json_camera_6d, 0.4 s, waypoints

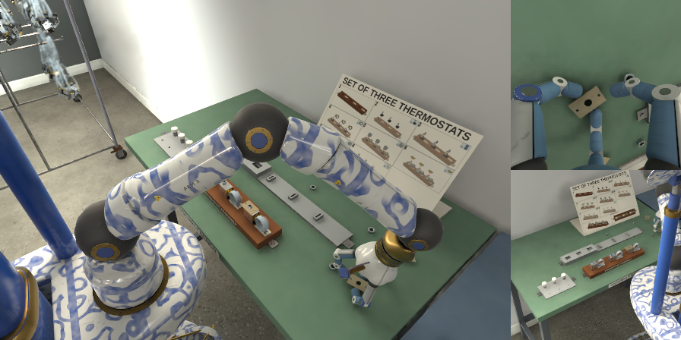R 224 255 781, -25 60 76, 12 -76 64, 41, tips 0 -29 132, 25 15 133, -24 14 132. Base. Camera 1559, -2 -76 -65
{"arm": {"position": [0.224, 0.255, 0.781], "rotation": [-0.962, -0.249, -0.113, 0.121, -0.757, 0.642], "gripper": 0.041, "thumb": [0.000, -0.029, 0.132], "index": [0.025, 0.015, 0.133], "middle": [-0.024, 0.014, 0.132]}, "base": [0.000, 0.000, 0.000]}

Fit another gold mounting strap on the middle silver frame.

{"arm": {"position": [0.224, 0.256, 0.781], "rotation": [-0.962, -0.244, -0.120, 0.112, -0.758, 0.642], "gripper": 0.030, "thumb": [0.000, -0.025, 0.132], "index": [0.020, 0.011, 0.133], "middle": [-0.020, 0.011, 0.132]}, "base": [0.000, 0.000, 0.000]}
